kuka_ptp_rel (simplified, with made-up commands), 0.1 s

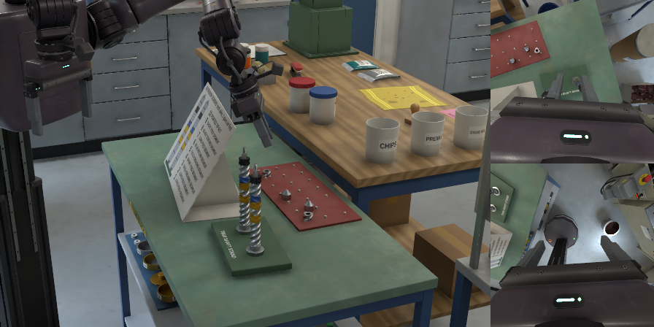R joints -20 142 48 117 -77 49 154, 396 -200 468, 0 0 -100, 0 -100 0, 110. L joints 126 46 -128 109 -70 -4 0, 542 277 309, 35 19 -92, 53 -85 3, 34. Torso joints 828. Base. Camera 1398 -1026 924, -53 75 -40, 82 58 0

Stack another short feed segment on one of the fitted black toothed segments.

R: PTP_REL {A1 -0.04, A2 0.05, A3 0.01, A4 -0.04, A5 0.02, A6 0.00, A7 0.01}
L: PTP_REL {A1 -1.24, A2 4.02, A3 1.44, A4 -1.15, A5 0.45, A6 0.97, A7 -7.54}
